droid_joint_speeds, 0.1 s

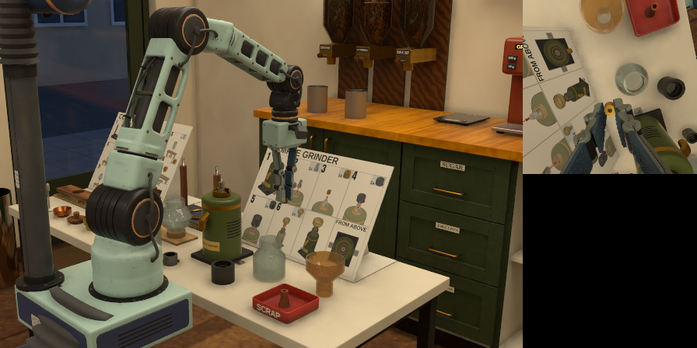R joints -11 21 -7 94 2 64 -82, 523 44 204, 1 -1 -100, -100 8 -1, 15. Torso joints 245. Base. Camera -605 -959 656, 70 67 -26, 69 -72 0

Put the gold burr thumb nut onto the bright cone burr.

[0.10, -0.14, 0.39, -0.16, -0.06, 0.30, -1.44, 0.94, 0.000, 0.000, 0.000, 0.00]
